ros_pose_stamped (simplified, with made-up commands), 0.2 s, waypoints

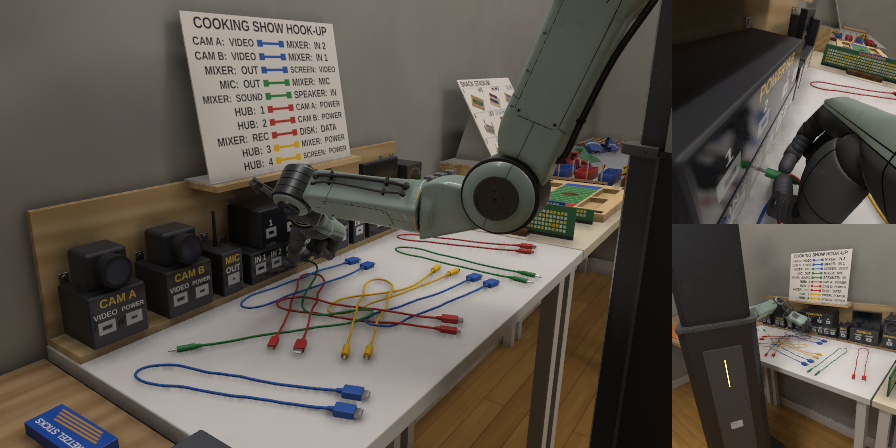R 311 -535 41, 16 -40 -90, -86 -50 7, 0, tips 23 43 129, 25 65 132, 8 54 75, -13 52 67. Base. Camera 624 500 426, -33 -90 -27, -94 35 -1
pose: {position: {x: 0.3108, y: -0.5348, z: 0.0412}, orientation: {x: 0.850, y: -0.478, z: 0.174, w: 0.140}}
gripper: {position: 0.0000}
thumb: {thumb_x: 0.0230, thumb_y: 0.0432, thumb_z: 0.1295}
index: {index_x: 0.0249, index_y: 0.0650, index_z: 0.1321}
middle: {middle_x: 0.0081, middle_y: 0.0543, middle_z: 0.0755}
ring: {ring_x: -0.0135, ring_y: 0.0522, ring_z: 0.0673}
base: {forward: 0.0000, left: 0.0000, turn_left: 0.000}

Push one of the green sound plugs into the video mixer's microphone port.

pose: {position: {x: 0.3133, y: -0.5372, z: 0.0411}, orientation: {x: 0.851, y: -0.477, z: 0.171, w: 0.136}}
thumb: {thumb_x: 0.0262, thumb_y: 0.0679, thumb_z: 0.1133}
index: {index_x: 0.0309, index_y: 0.0410, index_z: 0.1136}
middle: {middle_x: 0.0081, middle_y: 0.0535, middle_z: 0.0761}
ring: {ring_x: -0.0135, ring_y: 0.0523, ring_z: 0.0673}
base: {forward: 0.0001, left: 0.0000, turn_left: 0.001}
